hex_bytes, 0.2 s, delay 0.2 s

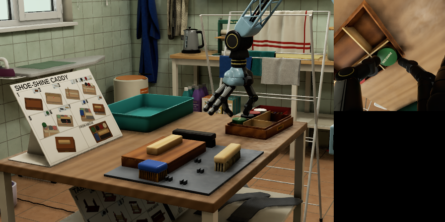R 271 456 2004, 0 100 1, -97 0 -24, 40, tips 0 -33 176, 30 123 159, 0 31 178, -30 123 158. Base. Camera 1408, 0 22 98, 100 2 0

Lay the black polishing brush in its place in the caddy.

9029287FB7FE7F7BC2BA9800800800800800800800800800800800800800800800
